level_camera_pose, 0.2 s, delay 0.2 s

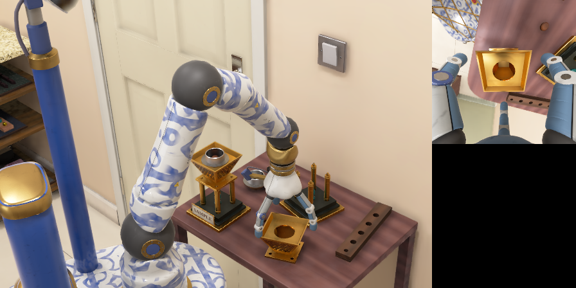R 106 1070 1310, 0 100 0, 79 0 61, 137, tips 0 -76 146, 66 38 146, -66 38 147. Camera 1171, -3 54 84, 100 5 0
R526768577500600500579500561137t500500500i500500500m500500500

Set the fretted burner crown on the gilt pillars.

Rt500499500i500500501
